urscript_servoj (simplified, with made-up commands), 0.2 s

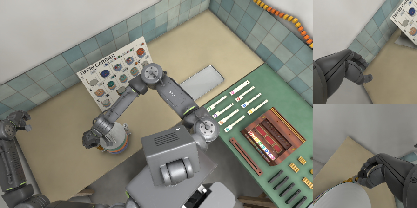R joints 90 11 -104 104 64 -44 39, 421 138 991, 0 1 -100, 40 91 0, 20, tips 13 23 104, 20 55 105, 5 56 105, -9 35 47, -18 36 43. L joints 83 46 -66 73 80 -70 -1, 653 274 1130, 0 0 -100, -91 42 0, 24, tips 13 -21 104, 17 -57 105, 4 -58 105, -10 -58 102, -23 -60 92. Torso joints 783. Base. Camera 58 63 2026, 26 -26 -93, -71 -71 0
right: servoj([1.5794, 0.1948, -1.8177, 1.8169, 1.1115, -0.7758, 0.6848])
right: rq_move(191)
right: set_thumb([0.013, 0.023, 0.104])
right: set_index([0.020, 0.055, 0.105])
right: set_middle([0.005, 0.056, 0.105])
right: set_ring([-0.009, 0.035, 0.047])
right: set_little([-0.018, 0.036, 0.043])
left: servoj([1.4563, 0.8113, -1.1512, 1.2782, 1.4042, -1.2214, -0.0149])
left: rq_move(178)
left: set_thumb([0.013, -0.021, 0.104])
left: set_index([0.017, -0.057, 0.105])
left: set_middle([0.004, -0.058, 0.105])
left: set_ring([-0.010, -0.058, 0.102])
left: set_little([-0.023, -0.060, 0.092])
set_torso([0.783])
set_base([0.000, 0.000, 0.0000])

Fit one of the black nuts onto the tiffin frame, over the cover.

right: servoj([1.5786, 0.1996, -1.8191, 1.8167, 1.1124, -0.7730, 0.6803])
right: rq_move(238)
right: set_thumb([0.016, 0.034, 0.101])
right: set_index([0.019, 0.049, 0.104])
right: set_middle([0.005, 0.051, 0.103])
left: set_little([-0.023, -0.059, 0.092])
set_base([0.000, 0.000, -0.0001])
